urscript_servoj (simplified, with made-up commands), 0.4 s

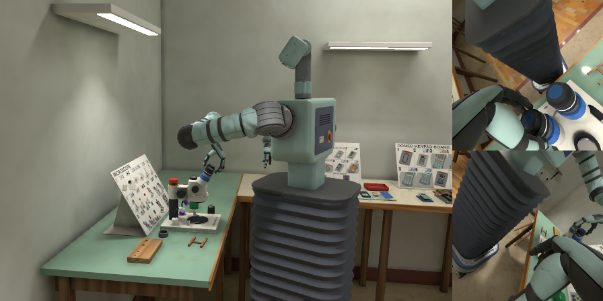R joints 2 74 -8 110 138 -98 -52, 305 -357 221, 0 0 -100, -17 99 0, 59, tips 12 -10 103, 12 88 104, 5 37 62. L joints 72 27 -63 97 119 -116 -33, 407 21 260, 44 22 -87, 77 41 50, 46, tips 12 -10 105, 20 -68 105, 5 -69 106. Torso joints 335. Base. Camera -496 1409 631, 50 -85 -17, -86 -51 2
right: servoj([0.0433, 1.2903, -0.1385, 1.9121, 2.4113, -1.7029, -0.9036])
right: rq_move(67)
right: set_thumb([0.012, -0.010, 0.103])
right: set_index([0.012, 0.088, 0.104])
right: set_middle([0.005, 0.037, 0.062])
left: servoj([1.2507, 0.4750, -1.1003, 1.6970, 2.0854, -2.0254, -0.5782])
left: rq_move(109)
left: set_thumb([0.012, -0.010, 0.105])
left: set_index([0.020, -0.068, 0.105])
left: set_middle([0.005, -0.069, 0.106])
set_torso([0.335])
set_base([0.000, 0.000, 0.0000])

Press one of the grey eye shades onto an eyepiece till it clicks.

right: set_middle([0.005, 0.038, 0.063])
left: servoj([1.3014, 0.4870, -1.1077, 1.7392, 2.1407, -2.0279, -0.5225])
left: rq_move(107)
left: set_thumb([0.012, -0.009, 0.105])
set_base([0.000, 0.000, 0.0002])
